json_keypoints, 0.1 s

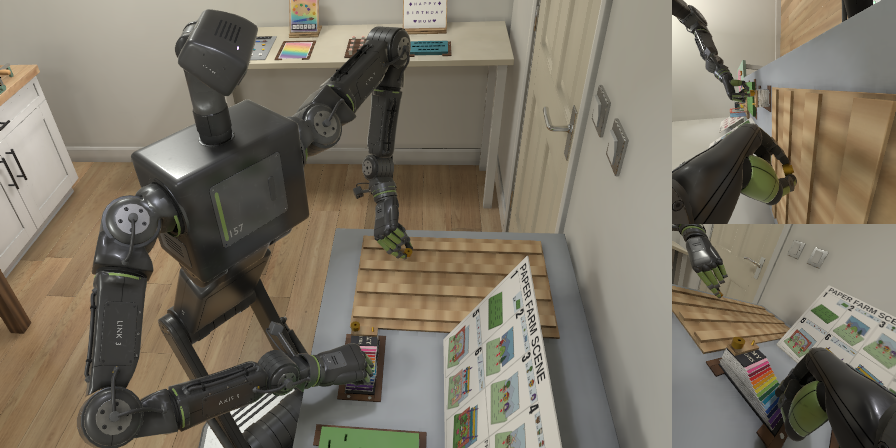R 330 32 42, -2 40 -92, 41 84 36, 0, tips 21 44 80, 17 48 125, 6 44 74, -10 40 66, -22 38 60. L 167 371 58, 63 24 -73, -26 96 9, 7, tips 15 -31 124, 15 -62 125, 7 -45 63, -10 -42 56, -22 -42 51. Base. Camera 914 -488 1069, -59 51 -63, 69 72 -7
{"right": {"points": [331.6, -15.6, 152.1, 325.4, 24.0, 38.6, 333.7, 40.7, 45.7], "thumb": [21.2, 44.4, 80.2], "index": [17.2, 47.8, 124.5], "middle": [5.9, 43.6, 74.3], "ring": [-10.2, 39.9, 66.2], "little": [-22.2, 38.3, 60.2]}, "left": {"points": [90.9, 342.6, 145.8, 163.6, 384.4, 58.9, 170.5, 358.5, 56.4], "thumb": [15.1, -31.3, 124.0], "index": [15.4, -61.5, 124.8], "middle": [6.7, -44.9, 62.8], "ring": [-9.6, -42.0, 56.0], "little": [-21.7, -41.6, 50.6]}, "base": [0.0, 0.0, 0.000]}

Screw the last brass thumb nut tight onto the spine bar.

{"right": {"points": [331.8, -15.7, 152.1, 325.5, 23.9, 38.5, 333.8, 40.6, 45.7], "thumb": [20.8, 44.2, 80.1], "index": [17.1, 47.6, 124.5], "middle": [5.7, 43.9, 74.4], "ring": [-10.3, 40.1, 66.7]}, "left": {"points": [86.1, 346.3, 131.8, 170.9, 382.3, 54.1, 175.8, 363.0, 53.1], "thumb": [16.0, -41.3, 121.4], "index": [17.0, -52.4, 122.2], "middle": [6.6, -44.4, 63.1], "ring": [-10.1, -41.5, 56.4], "little": [-21.4, -41.6, 50.5]}, "base": [0.0, 0.1, 0.000]}
